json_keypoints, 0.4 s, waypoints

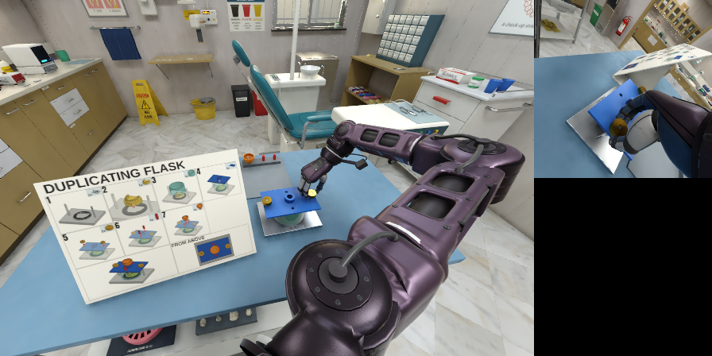R 205 -503 97, -1 0 -100, 57 82 0, 25, tips 13 19 104, 20 57 106, 6 57 105, -9 34 55, -18 33 50. Base. Head -57 41. Camera 95 -74 530, 41 -63 -66, -84 -54 0
{"arm": {"points": [205.8, -503.4, 217.1, 192.2, -521.8, 97.2, 218.0, -485.1, 97.0], "thumb": [12.6, 19.4, 104.5], "index": [19.8, 56.9, 105.7], "middle": [5.6, 56.9, 105.5], "ring": [-8.5, 33.9, 55.3], "little": [-18.1, 32.6, 50.2]}, "base": [0.0, 0.0, 0.000], "head": [-0.999, 0.720]}

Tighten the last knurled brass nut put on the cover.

{"arm": {"points": [205.5, -503.7, 216.8, 196.9, -514.9, 96.9, 212.5, -492.7, 96.8], "thumb": [16.1, 49.3, 93.3], "index": [17.7, 38.9, 99.7], "middle": [4.9, 43.2, 98.8], "ring": [-8.5, 33.9, 50.9], "little": [-17.1, 33.6, 46.8]}, "base": [0.0, -0.1, 0.000]}
